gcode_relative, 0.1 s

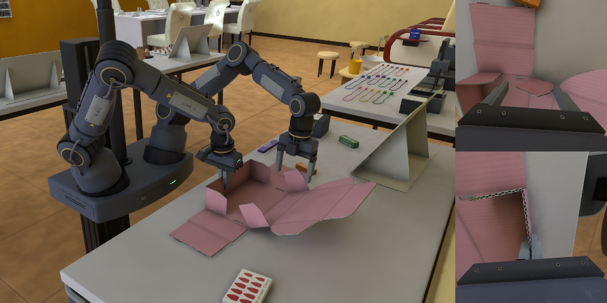R 425 32 820, 1 12 -99, -100 3 -1, 3. L 583 174 854, -4 -3 -100, 100 -3 -4, 93. Base. Camera 1012 -803 1409, -52 74 -42, 81 58 3

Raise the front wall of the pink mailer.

T1 G91 G1 X0.0 Y0.0 Z0.0 A0.0 B0.0 C0.0 S0.3
T2 G91 G1 X-5.5 Y-0.2 Z3.2 A0.0 B0.0 C0.0 S78.5
